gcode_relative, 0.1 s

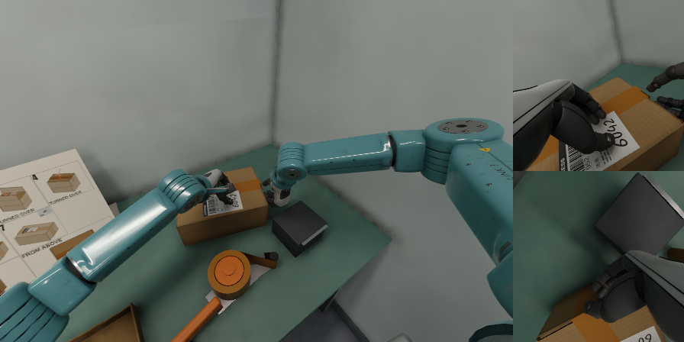R 574 -233 102, 83 17 -53, -52 -11 -85, 17, tips 15 31 124, 21 63 125, 4 62 126. L 574 -107 123, 1 -41 -91, -98 17 -8, 27, tips 15 -26 125, 21 -67 125, 4 -68 126. Base. Head -21 41. Camera 155 -31 588, 70 -27 -66, -37 -93 0

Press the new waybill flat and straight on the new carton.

T1 G91 G1 X-0.4 Y-0.6 Z1.1
T2 G91 G1 X-0.7 Y-5.7 Z2.0 A0.0 B0.0 C0.0 S27.2
